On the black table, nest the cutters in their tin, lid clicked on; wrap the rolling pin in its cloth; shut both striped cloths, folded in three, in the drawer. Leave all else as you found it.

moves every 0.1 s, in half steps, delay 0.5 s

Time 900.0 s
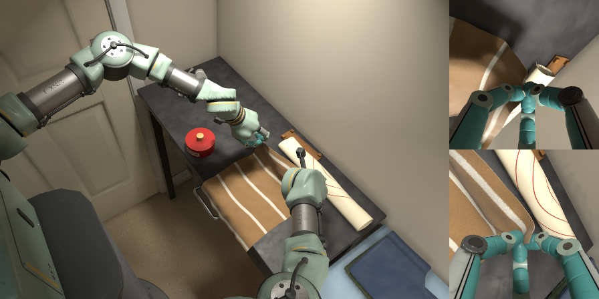C553 R560700368533582547588491454000t500491644i502505642m493498641e520633274 L527701412552584515490489599000t500506644i501494643m491501643e431623410

R471506478 L468506479
R468508479504500498500 L467508478503500495500
R467510478504500498500 L465512477
R467514478505502496500 L466512475503500495500
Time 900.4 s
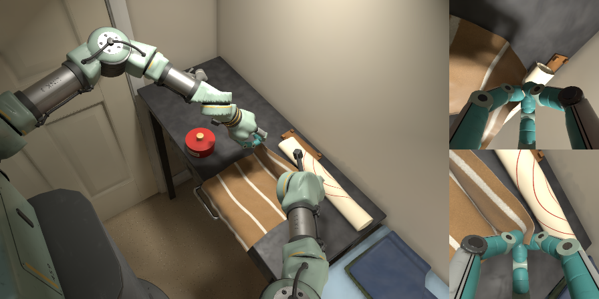C553 R558700367535580549588490454000t500491644i502505642m493497641e521633272 L525700411554582517488488599000t500506644i501494643m491501643e430621411

R467516478 L468516476
R468518479503500495500 L468516476502500494500
R468522479503500495500 L469520477
R470524480503500495500 L468522479502500494500e484536513
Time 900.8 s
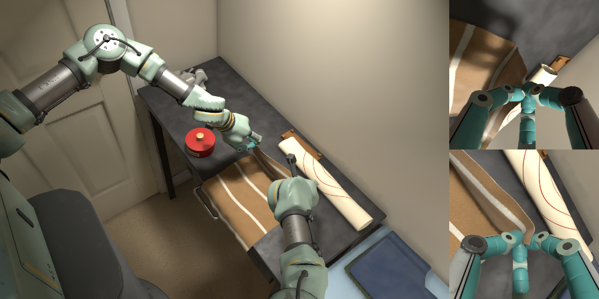C553 R554701364537578550588489453000t500491644i502505642m493497641e522632268 L521701408556581518488486598000t500506644i501494643m491501643e427620413

R470526480 L470524480503500495500e485538512
R472526481505500496500 L470524480503500495500
R472528481 L470526480503500495500
R473528482505500496500e498522492 L473526480e487542508
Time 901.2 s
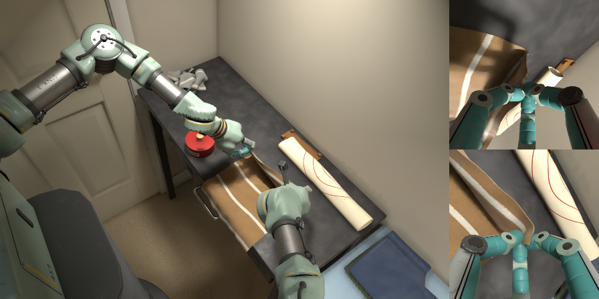C553 R550703361538576552587488453000t500491644i502505642m493497641e522634264 L517704405558579519488485598000t500506644i501494643m491501643e424622415

R475526483503500495500e498526489 L474528481503500495500e487548506
R475528483503500495500e497526493 L476528482e488548504
R479526484e496524495 L478528486503498495500e498528503
R483522486502500497500e497514501 L480524487e509506497
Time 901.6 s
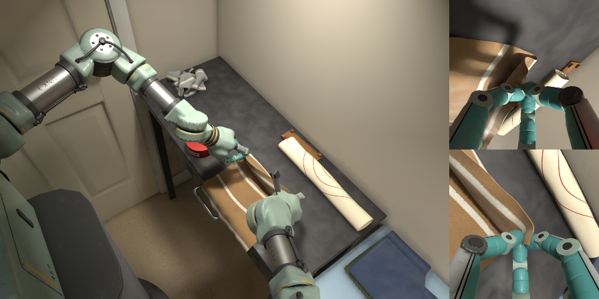C553 R546707358540575553587487452000t500491644i502505642m493497641e523638261 L512708402560578520488484598000t500506644i501494643m491501643e422627417

R489516491e499498504 L485518490e513494494
Re501494510 L490508493e510494492
Le508496496
R496498499
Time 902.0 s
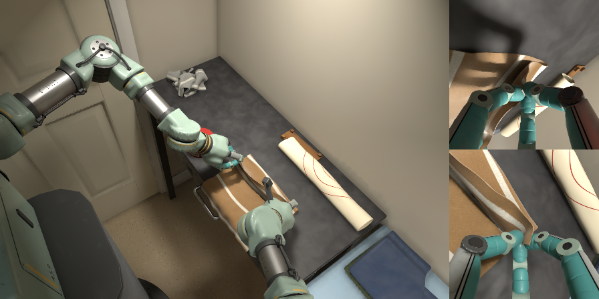C553 R542712356542573554587486452000t500491644i502505642m493497641e522642259 L509712399561576521487483598000t500506644i501494643m491501643e419633419

hold
hold
hold
R497498498501500503500 L498496499498502499500
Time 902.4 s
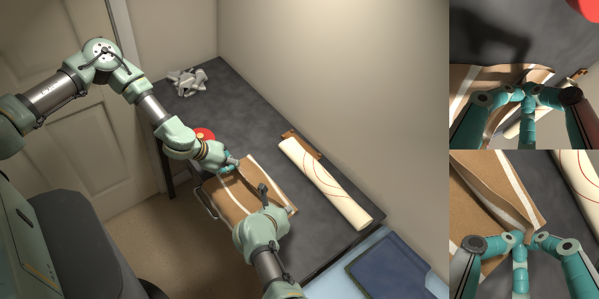C553 R540715354543572555586485452000t500491644i502505642m493497641e522643258 L506715398562575522486483598000t500506644i501494643m491501643e420633418

R495498497 L498496499496502499500e492510504
R494496494500498507500 L498498499492502502500e486518507
R491496492499498512500 L496498499491504503500
R489496491498496513500 L496498499487504506500e482516510
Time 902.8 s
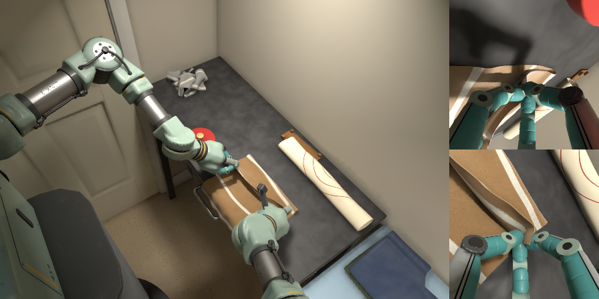C553 R540715355543572555587485452000t500491644i502505642m493497641e522642259 L506716398562575522486483597000t500506644i501494643m491501643e420633418

R487498491499496516500 L496498499485506504500
R486500488498494518500 L496500499482506505500e482514509
R487498491498494518500 L497498501482506505500
R488496490498494518500 L498498499482506505500e489506505
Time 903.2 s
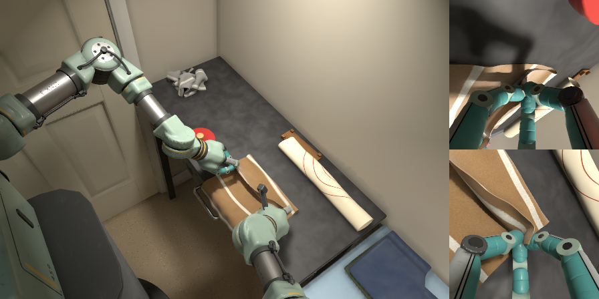C553 R540715354541573555587487452000t500491644i502505642m493497641e522642258 L506716398562576520487485598000t500506644i501494643m491501643e419634419

R488498490499496516500 L497496498485504504500
R491496492498496513500 L497496498488504504500
R492498494 L497496498491502503500
hold
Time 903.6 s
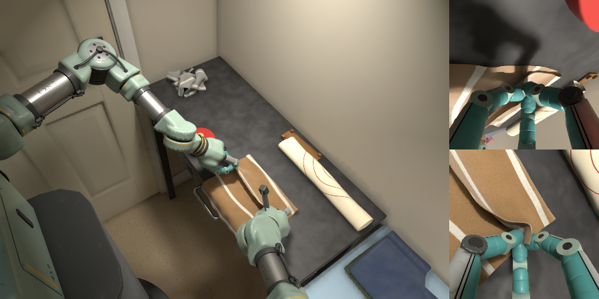C553 R538716353533576556589494454000t500491644i502505642m493497641e523641257 L506716398560579512490492599000t500506644i501494643m491501643e416635420

R495498497501500503500
L498498499
R497496498
hold
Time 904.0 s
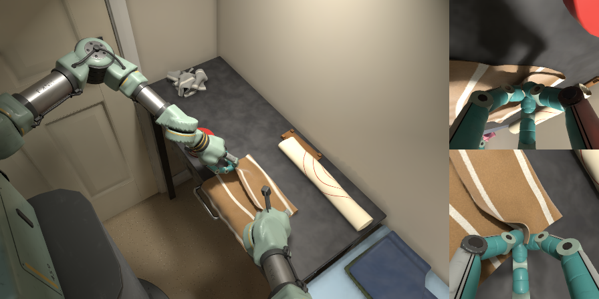C553 R536716352526579556590501457000t500491644i502505642m493497641e523639255 L506716397559581504493500600000t500506644i501494643m491501643e414636421

hold
hold
hold
hold
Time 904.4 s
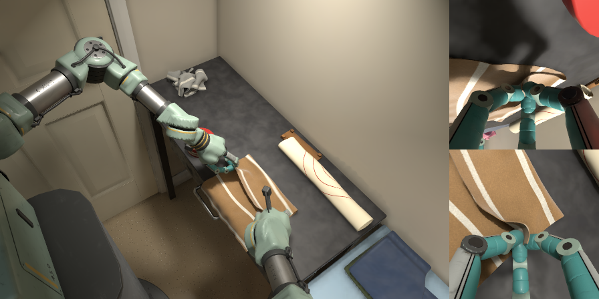C553 R536716351524579556590503457000t500491644i502505642m493497641e523638255 L506716397558581503493502600000t500506644i501494643m491501643e414635422

Rt500516491i485488488m518496490 Lm522508485
Rt500514492i487489489m516497491 L497496498t500489494i490511491m517506491
Rt500513493i488489490m515495492 Lt500500499i502504499m505499499
R497496498t500509495i493492494m510498496 L497494498t500507502i511499503m496494503
Rt500501499i502498500m501503502 L496494499t500508502i512499503m495493503
Rt500496502i509502504m494507505 Lt500507502i511499503m495492503
Rt500493502i512503504m490509505 Lt500505501i507497501m496494501
Rt500494501i512503503m490510504 L497496498i503498500
R498496496i506502500m496507501
Ri502501500m500503500
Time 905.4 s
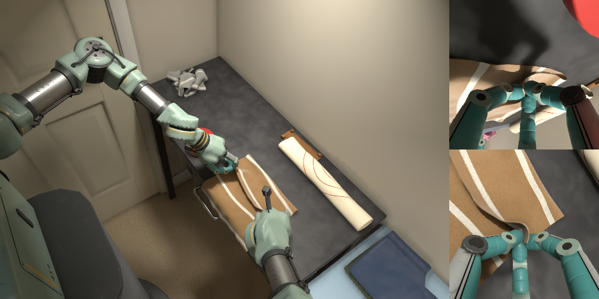C553 R536716352524579556590503457000t500491645i503505643m493497641e523638255 L505716397558581503493502600002t500510645i505494644m490501644e414635422

Rt500498500i501501500m499502500 Lt500502500i502499500m498499500
Rt500498500m499501500 L497496498
R495498497t500498500i501501500m498501500 L495496497t500502500i502499500m498499500
R490496493i501501500 L492496494i501499500
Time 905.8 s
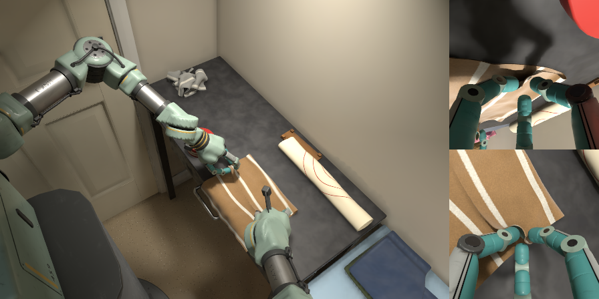C553 R536715351524579556590503457016t500484647i514508647m485506647e523638255 L505716397558581503493502600018t500517647i515492647m486492646e414635422

R485496490t500499500 L487496491
R481496485 L482496491
R478496483 L479494488
R478498483 L477494487
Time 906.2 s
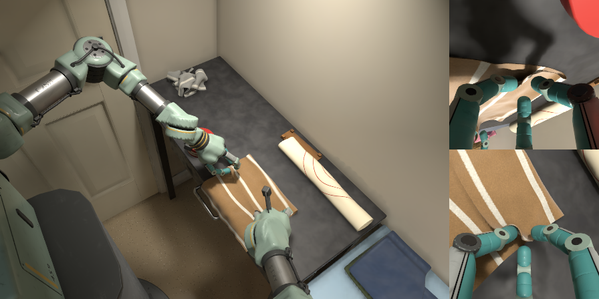C553 R536715351524579556590503457021t500482647i516509647m484509647e523638254 L505716397558581503493502600021t500519647i516491646m484491646e414635422

R476498482 L477496487
R478496483 L478496486
R476496482499498502500t500499500 L478496486498502499500t500501500m499500500
R478492483498498503500 L478492486496502502500
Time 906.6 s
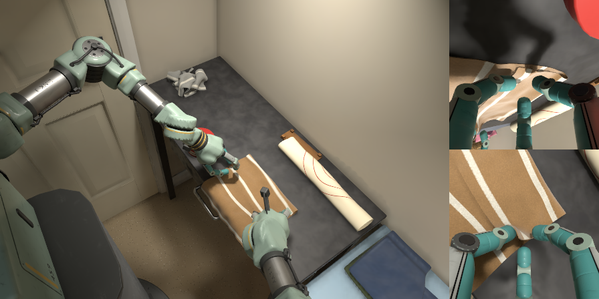C553 R534715350524579556590503457024t500480647i517510647m482510647e523638253 L504715397558581503493502600023t500520647i517490646m483490646e413635422

R479488484497498508500t500499500i501501500m499501500 L477490487493502503500t500501500i501499500m499499500
R481484485498498511500e502474497 L476486486491502503500t500501500
R481482485498496513500t500499500i502501500m499501500e502470497 L476484486488504504500t500502500i502499500m499499500
R481482485497494515500e501472496 L474482485487504506500t500501500e488482507
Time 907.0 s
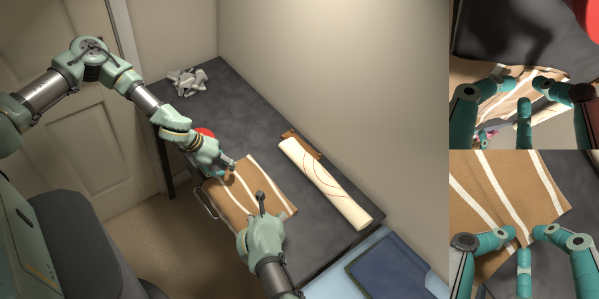C553 R531715348524579556590503457024t500480647i517510647m482510647e523638251 L501715395558581503493502600023t500520647i517490646m483490646e411635423

R483480486496494517500t500498500m499501500 L474482485487504506500t500501500m498499500e489478505
R483480486496496517500t500499500 L476480486487504506500t500501500
R486480486496496517500m499500500 L476482486487504506500
R486484488496496514500 L480486487488504507500
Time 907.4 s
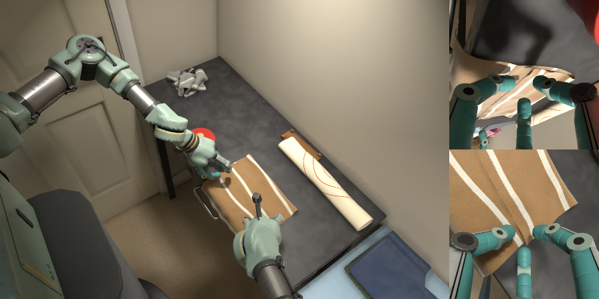C553 R529714346522580555590504457025t500479647i517510647m482510647e523637249 L498714393557582501493504600025t500521647i518490646m482490646e408635424

R489486491498498511500 L483488489491504503500
R492488494
hold
hold
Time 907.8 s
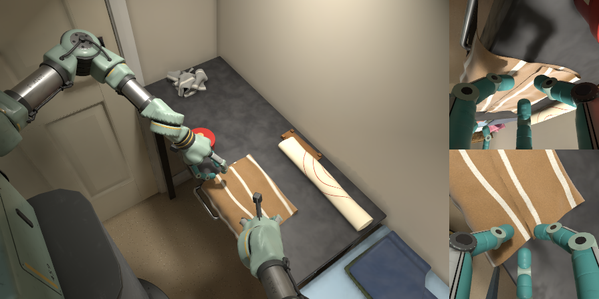C553 R526711343513583554591512460029t500477647i519511647m481511647e524632248 L494712391555583493495511599029t500522647i519489646m481489647e406632425

L497496498
hold
hold
hold
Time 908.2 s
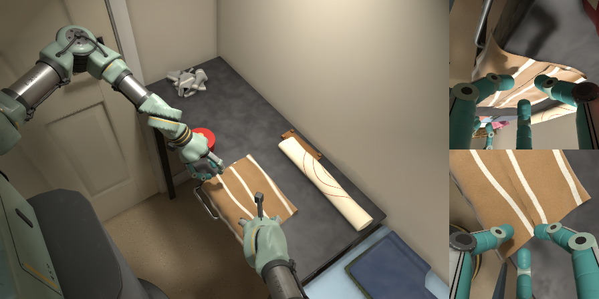C553 R524710342507584553590517461029t500477647i519511647m480511647e524630247 L492710389553584488497517599029t500523647i519489646m480488647e404630426

hold
Re499502504 Le506502499
Re498504503 L498496499e504504501
Re499508502 Le503506499
Re500512500 Le501510498
Re499514497 Le501510498
R498494499e499514497 Le498514499
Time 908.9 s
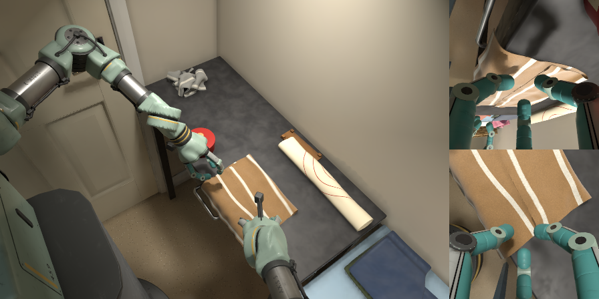C553 R524709342507584553590517461029t500477647i519511647m480511647e524630246 L491710389553584487497517598029t500523647i519489646m480488647e403630426

Re499516497 Le497516498
Re498520496 Le497520498
Re496522495 Le497522498
Re496524495 Le495524497
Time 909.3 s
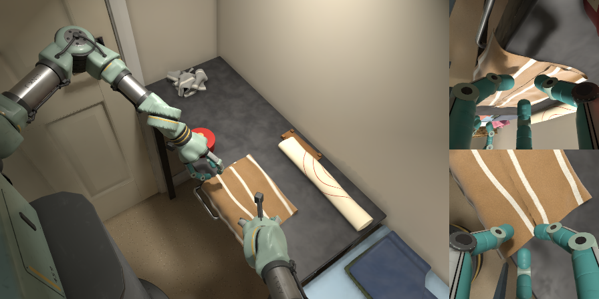C553 R524710342507584553590517461029t500477647i519511647m480511647e524631246 L491710389553584487497517599029t500523647i519489646m480488647e403631426

Re496524495 Le495524497
Re495524497 Le495524497
Re495526497 Le495526497
Re495526497 Le495526497
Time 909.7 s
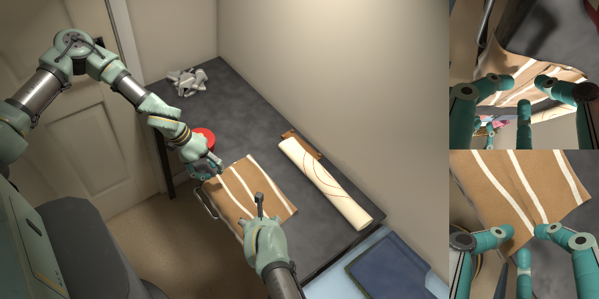C553 R524709342507584553590517461029t500477647i519511647m480511647e523633245 L491710389553584487497517598029t500523647i519489646m480488647e402633426

Re495526497 Le496526495
Re495526497 Le496526495
Re494526498 L498498499e496526495
Re494528498 Le496528495
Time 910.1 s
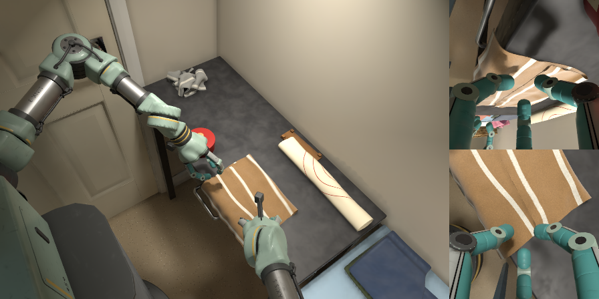C553 R524709342507584553590517461029t500477647i519511647m480511647e523636244 L491710389553584487497517598029t500523647i519489646m480488647e401636426

Re494528498 Le497528493
R498498499e494528498 Le497528493
Re493526500 L498498499e499524494
Re494522501 Le499522494
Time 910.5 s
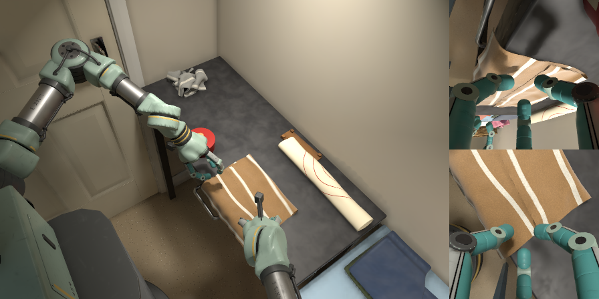C553 R524709342507584553590517461029t500477647i519511647m480511647e522640243 L491710389553584487497517598029t500523647i519489646m480488647e399639426

hold
R497498498e498514503 Le502514497
R497500498
hold
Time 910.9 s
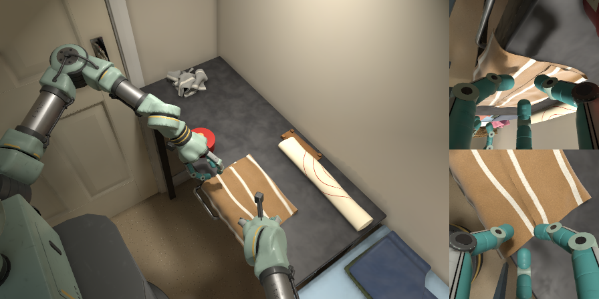C553 R524709342507584553590517461029t500477647i519511647m480511647e521643242 L491710389553584487497517598029t500523647i519489646m480488647e398643425

hold
hold
R497498498t500499500i501501500m499501500 L497500498503502499500t500501500i501499500m499500500
R494498498502500501500t500496500i504502500m497502500 L495500497504506498500t500503500i503498500m497498500
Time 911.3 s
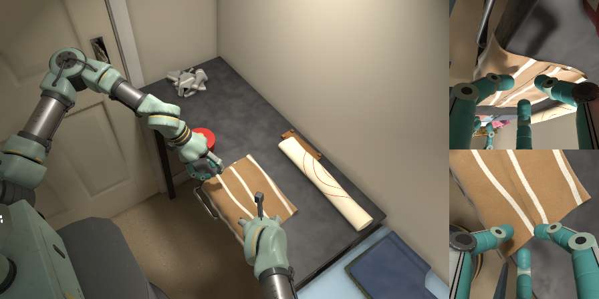C553 R524709342507584553590517461029t500477647i519511647m480511647e520646241 L491710389553584487497517598029t500523647i519489646m480488647e397646425

R489498495506502502500 L492498494508510496500t500503500i503498500
R486496493509504501500t500497500i503502500m497502500 L489496491513516492500t500504500i504498500m497498500
R483496489511508502500t500497500i503502500m497502500 L488494490515520488500t500504500i504498500m497498500
R482494488511508502500t500497500i503502500m497502500 L486494488519522486500t500504500m497498500
R482496488511508502500t500495500i504502500m496502500 L485494490519524486500t500504500i504498500m496498500
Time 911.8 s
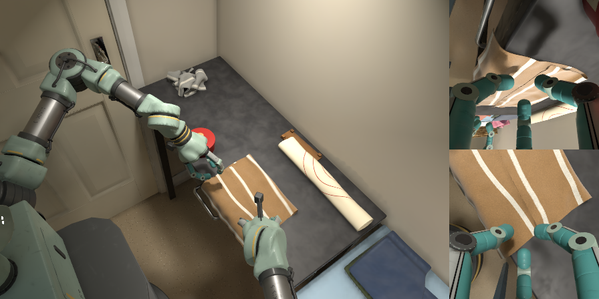C553 R523709342507584553590517461030t500477647i520511647m480511647e520646241 L491710389553584487498517599030t500523647i520489646m480488647e397646425

R481496490513508502500t500497500 L485494490519524486500t500503500i503498500
R482496488513510502500t500495500i505503500m495503500 L486494488517524485500t500504500i504497500m496498500
R480494487513510502500t500497500i503502500m497502500 L486494488518526483500i503498500
R480494487512508503500t500495500i505503500m495503500 L484494487520526484500t500505500i505497500m495497500
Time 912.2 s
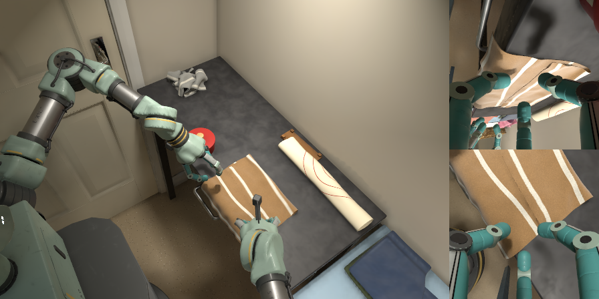C553 R522709341507583556590519460038t500473647i523513647m477513647e520647239 L490710388555583488505512599039t500528647i523487646m476486647e395646425

R479494488512508503500t500497500i503502500m497502500 L483494489520526484500i503498500m497498500
R479496488511508502500t500495500i505503500m495503500 L484494487519524486500t500505500i505497500m495497500
R479498488511508502500t500497500i503502500m497502500 L486496488519524486500m497498500
R481502490511508502500t500494500i505503500m495503500 L487500487517522485500t500505500i505497500m495497500
